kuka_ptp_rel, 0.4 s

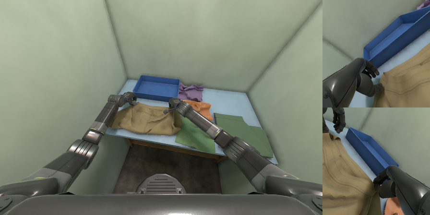R joints 37 20 -52 79 10 -45 40, 588 -77 39, 25 7 -97, 94 24 26, 0, tips 11 50 120, 21 52 124, 4 58 127, -12 50 122, -28 51 109. L joints 35 19 -24 66 29 -42 -1, 643 213 44, 23 -5 -97, -94 23 -24, 24, tips 15 -27 124, 21 -66 125, 4 -66 125, -12 -67 122, -28 -69 110. Torso joints 379. Base. Head 0 50. Camera 70 0 666, 64 0 -77, 0 -100 0

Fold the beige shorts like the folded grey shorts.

L: PTP_REL {A1 1.24, A2 1.98, A3 0.09, A4 4.90, A5 2.28, A6 -7.78, A7 0.21}
L: GRIP(35.6)
L: SET_thumb({thumb_x -0.1, thumb_y 4.1, thumb_z -0.2})
L: SET_index({index_x 0.0, index_y -3.7, index_z 0.0})
L: SET_middle({middle_x 0.0, middle_y -3.9, middle_z 0.0})
L: SET_ring({ring_x 0.0, ring_y -3.8, ring_z 0.0})
L: SET_little({little_x 0.1, little_y -3.9, little_z -1.0})
